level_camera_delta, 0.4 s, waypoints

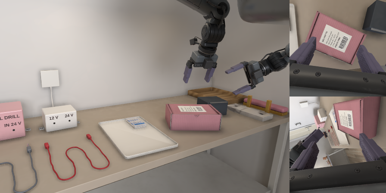R 395 179 948, -89 45 -5, 45 89 3, 94. L 228 164 923, -12 91 39, 96 0 29, 94. Base. Camera 380, 1 26 97, 100 -3 0

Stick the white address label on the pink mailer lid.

done
